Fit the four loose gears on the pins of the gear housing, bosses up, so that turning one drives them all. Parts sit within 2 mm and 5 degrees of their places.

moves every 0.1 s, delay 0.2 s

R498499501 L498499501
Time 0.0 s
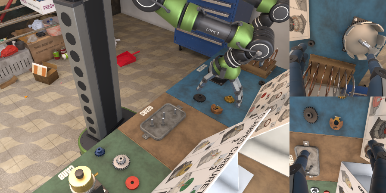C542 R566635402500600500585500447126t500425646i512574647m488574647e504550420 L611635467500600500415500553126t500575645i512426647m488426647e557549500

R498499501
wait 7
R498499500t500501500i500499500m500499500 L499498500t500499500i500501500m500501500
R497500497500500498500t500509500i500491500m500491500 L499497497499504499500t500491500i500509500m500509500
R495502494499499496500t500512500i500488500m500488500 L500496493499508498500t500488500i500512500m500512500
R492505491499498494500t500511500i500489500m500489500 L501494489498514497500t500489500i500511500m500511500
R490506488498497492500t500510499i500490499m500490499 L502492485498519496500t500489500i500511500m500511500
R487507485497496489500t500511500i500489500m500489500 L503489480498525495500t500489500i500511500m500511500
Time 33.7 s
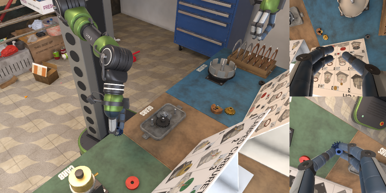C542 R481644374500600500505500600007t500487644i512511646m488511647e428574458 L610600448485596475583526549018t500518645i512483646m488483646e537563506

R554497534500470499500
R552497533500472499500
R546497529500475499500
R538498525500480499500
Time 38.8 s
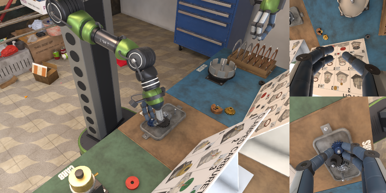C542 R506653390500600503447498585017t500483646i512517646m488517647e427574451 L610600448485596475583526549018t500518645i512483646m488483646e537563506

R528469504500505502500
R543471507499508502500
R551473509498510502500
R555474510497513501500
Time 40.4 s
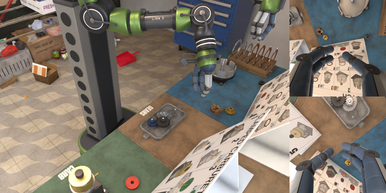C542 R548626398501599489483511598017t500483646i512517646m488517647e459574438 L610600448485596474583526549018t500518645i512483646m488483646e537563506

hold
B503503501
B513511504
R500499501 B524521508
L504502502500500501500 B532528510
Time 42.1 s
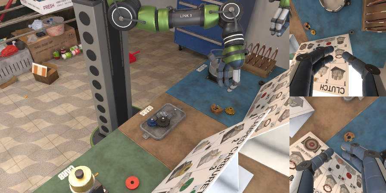C542 R573626405501599489479511597017t500483646i512517646m488517647e482574442 L632601458485595474581526552018t500518645i512483646m488483646e557563512

hold
hold
hold
R503504501501503500500
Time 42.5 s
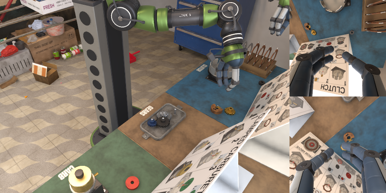C542 R571626405501599489479511597017t500483646i512517646m488517647e481574442 L631600458486596474581526552018t500518645i512483646m488483646e557563513

R505509502502505500500
R507514503503509500500
R509518504504511500500
R512522505505514500500
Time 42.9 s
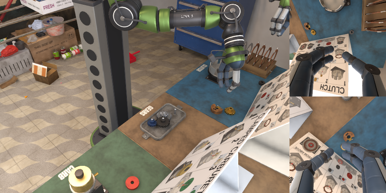C542 R573629405501600491484509598017t500483646i512517646m488517647e484574442 L631600458486596474581526552018t500518645i512483646m488483646e557563513

R514527506505516501500
R516529506504518501500
R516530506503519501500
R515529507503518500500
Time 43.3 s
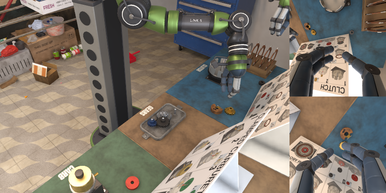C542 R577637407499600497502503600017t500483646i512517646m488517647e494571440 L631600458486596474581526552018t500518645i512483646m488483646e557563513

R513528507502517499500
R511525507501516499500
R510522506500515499500
R509518505500512499500
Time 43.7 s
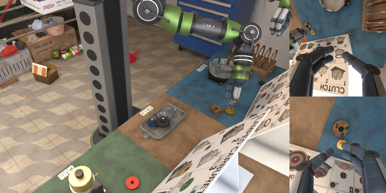C542 R583648409498600500523501597017t500483646i512517646m488517647e505566439 L631600458486596474581526552018t500518645i512483646m488483646e557563513

R507514504500510499500
R504510503500507499500
R502506503500505499500
hold
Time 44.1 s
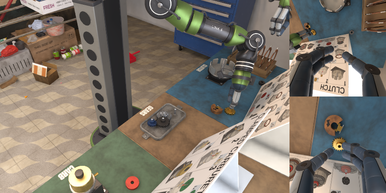C542 R586653411499600500535501594017t500483646i512517646m488517647e514562438 L631600458486596474581526552018t500518645i512483646m488483646e557563513

hold
hold
R499499500
hold
hold
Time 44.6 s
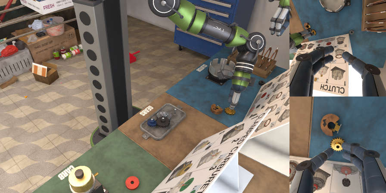C542 R586654411500600500537500593017t500483646i512517646m488517647e515561438 L631600458486596474581526552018t500518645i512483646m488483646e557563513

R498504499
R498509499
R498512498
R498512499501500499500
R498510499
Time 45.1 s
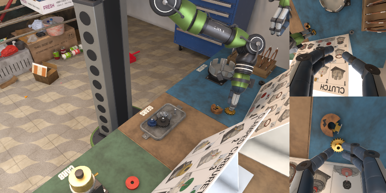C542 R586657411500600500537500593017t500483646i512517646m488517647e517559438 L631600458486596474581526552018t500518645i512483646m488483646e557563513

R498507500
R499503500
hold
hold
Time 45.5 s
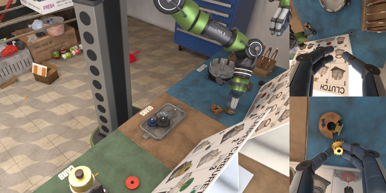C542 R586660411500600501537499593017t500483646i512517646m488517647e519558437 L631600458486596474581526552018t500518645i512483646m488483646e557563513

Rt500504500i500496500m500496500
Rt500505500m500495500
Rt500503500i500496500m500495500
Ri500499500m500499500
Rt500505498i500497499m500496498
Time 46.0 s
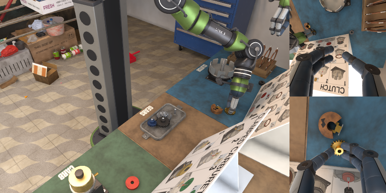C542 R586660411500600500537499593013t500484646i512515647m488514647e519558437 L631600458486596474581526552018t500518645i512483646m488483646e557563513

Rt500508497i500495498m500495498
Rt500506497i500496498
Rt500505498i500496499
Rt500505498i500496499m500495498
Rt500506498
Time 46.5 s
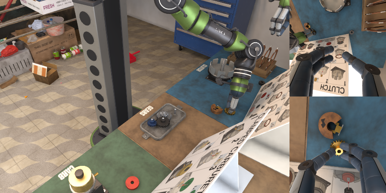C542 R586660411500600500537499593008t500487645i512513646m488512646e519558437 L631600458486596474581526552018t500518645i512483646m488483646e557563513

Rt500507498i500495498m500494498
hold
Rt500508497i500494498m500493498
hold
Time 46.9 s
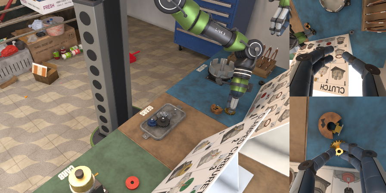C542 R586660411500600501537499593007t500488645i512513646m488512646e519558437 L631600458486596474581526552018t500518645i512483646m488483646e557563513

Rt500509496i500493497m500492497
R498498500
hold
hold
hold
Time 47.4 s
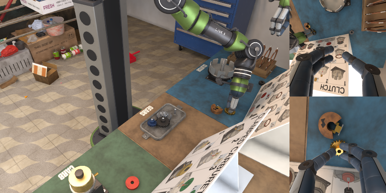C542 R586660411500600501537499593007t500488644i512512646m488512646e519558437 L631600458486596474581526552018t500518645i512483646m488483646e557563513

R499496500
R499493500
R499489500
R498485500
R496481500500498500500
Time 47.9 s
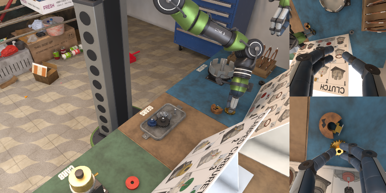C542 R586659411500600501537499593007t500488644i512512646m488512646e517559437 L631600458486596474581526552018t500518645i512483646m488483646e557563513

R492479500500497500500
R486480499500494500500
R479482498499491500500
R473484497499488500500
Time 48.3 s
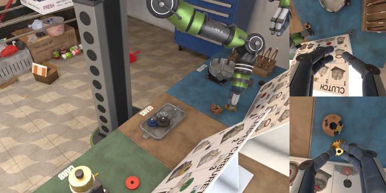C542 R584653410500600501535499594007t500488644i512512646m488512646e510564438 L631600458486596474581526552018t500518645i512483646m488483646e557563513

R469484497500486500500
R466484498500485500500
R463484498500485500500
R455486497500486500500
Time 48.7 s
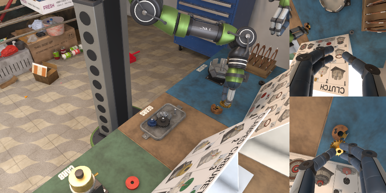C542 R576648409500600500522500598007t500488644i512512646m488512646e494571440 L631600458486596474581526552018t500518645i512483646m488483646e557563513

R447488495501488500500
R438493495501491500500
R434496495500493500500
R438499496499495500500
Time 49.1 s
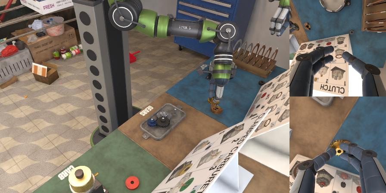C542 R561643408500600501506499600007t500488644i512512646m488512646e474575442 L631600458486596474581526552018t500518645i512483646m488483646e557563513

R447501497
R461502498499498500500
R473503499
R486502499499499500500
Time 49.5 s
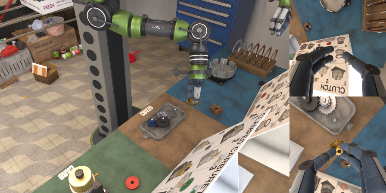C542 R541643406501600501500499600007t500488644i512512646m488512646e456576447 L631600458486596474581526552018t500518645i512483646m488483646e557563513

R493501500
hold
hold
hold
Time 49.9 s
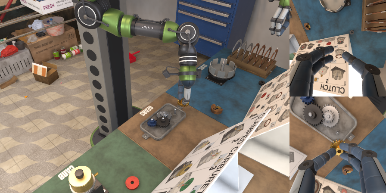C542 R536644406500600500499500600007t500488644i512512646m488512646e453575448 L631600458486596474581526552018t500518645i512483646m488483646e557563512

hold
hold
R500500501
hold
hold
Rt500508497i500493498m500491496
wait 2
R495501501
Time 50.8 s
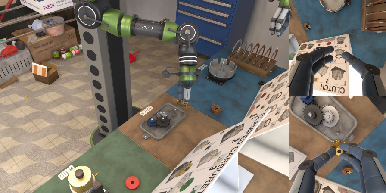C542 R536644406500600500499500600007t500488644i512512646m488511646e453575448 L631600458486596474581526552018t500518645i512483646m488483646e557563512

R491503500501500500500
R486505500502500500500
R484507500
R485508500502499500500
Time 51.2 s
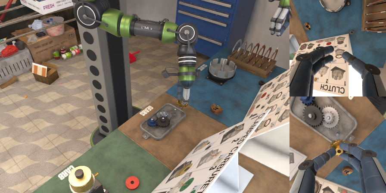C542 R534645406500600500499500600007t500488645i512512646m488511646e452575448 L631600458486596474581526552018t500518645i512483646m488483646e557563512

R487509500
R491508500
R495507500
R498507501
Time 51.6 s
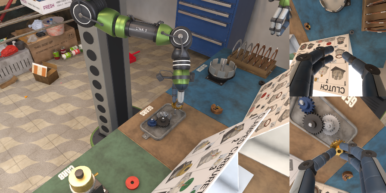C542 R529648406500600502498498600007t500488645i512512646m488511646e449575450 L631600458486596474581526552018t500518645i512483646m488483646e557563513

R499507501
R499507501
R500507501
R500509500
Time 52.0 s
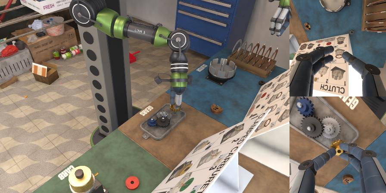C542 R529650406500600503498497600007t500488645i512512646m488511646e449575450 L631600458486596474581526552018t500518645i512483646m488483646e557563512

R499510501
R499511500
R499511501
R499510501
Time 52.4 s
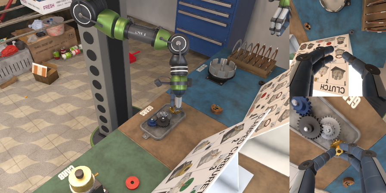C542 R529654406500600503498497600007t500488645i512512646m488511646e450575450 L631600458486596474581526552018t500518645i512483646m488483646e557563512

R499507501
R499504500
hold
hold
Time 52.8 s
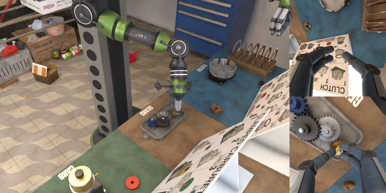C542 R529657406500600503498497600007t500488645i512512646m488511646e451575449 L631600458486596474581526552018t500518645i512483646m488483646e557563513

R499500501
hold
hold
Rt500504499i500497499m500496499
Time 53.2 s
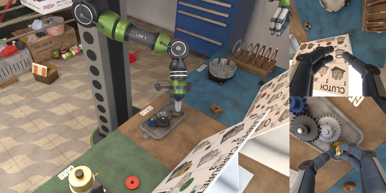C542 R529657406500600502498498600007t500488645i512512646m488511646e451575449 L631600458486596474581526552018t500518645i512483646m488483646e557563513

Rt500500501i500499500m500499500
Rt500498500i500502500m500502500
Rt500497500i500503500m500503500
Ri500503500
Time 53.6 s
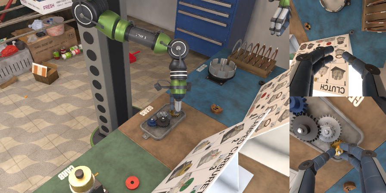C542 R529657406500600502498498600009t500487645i512513646m488512646e451575449 L631600458486596474581526552018t500518645i512483646m488483646e557563512

Rt500498500m500502500
Rt500498500
hold
Rt500498500
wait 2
R499494500
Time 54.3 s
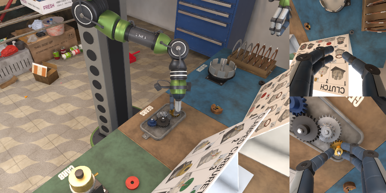C542 R529657406500600502498498600014t500484645i512515646m488515646e451575449 L631600458486596474581526552018t500518645i512483646m488483646e557563512

R499488500
R499478500m500501500
R499469502t500495500i500505500m500505500
R495461506t500487501i500513500m500514500
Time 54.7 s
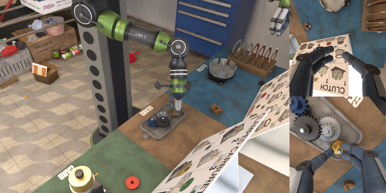C542 R529654406500600502498498600015t500483645i512516646m488515646e450575450 L631600458486596474581526552018t500518645i512483646m488483646e557563512

R489455511t500486501i500514500m500514500
R480453518499500500500
R474453524
R473458525500500500500
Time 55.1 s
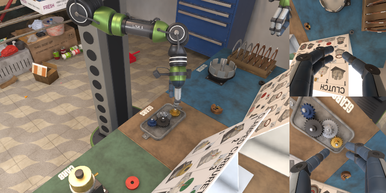C542 R526640409501600502498498600041t500470646i512528646m488528646e443574451 L631600458486596474581526552018t500518645i512483646m488483646e557563512

R475465522m500501500
R481474517
R487482512
R493490507
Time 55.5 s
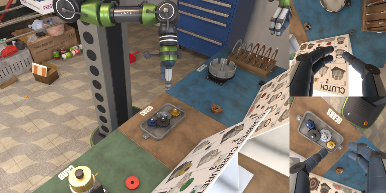C542 R518627416501600502498498600045t500469646i512530646m488530646e433570452 L631600458486596474581526552018t500518645i512483646m488483646e557563512

R497495503501500500500
hold
hold
hold
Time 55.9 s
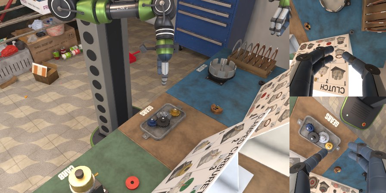C542 R516625417501600502498498600045t500469646i512530646m488530646e431570452 L631600458486596474581526552018t500518645i512483646m488483646e557563512

hold
hold
hold
hold
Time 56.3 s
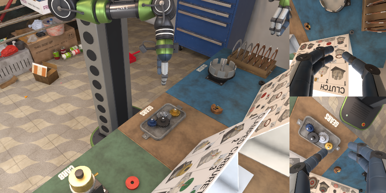C542 R516625417501600503498497600045t500469646i512530646m488530646e431570452 L631600458486596474581526552018t500518645i512483646m488483646e557563512

hold
hold
hold
hold
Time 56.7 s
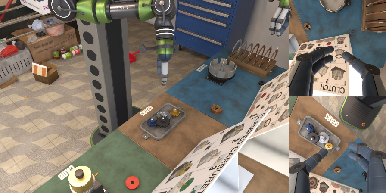C542 R516625417501600503498497600045t500469646i512530646m488530646e431570452 L631600458486596474581526552018t500518645i512483646m488483646e557563512

done
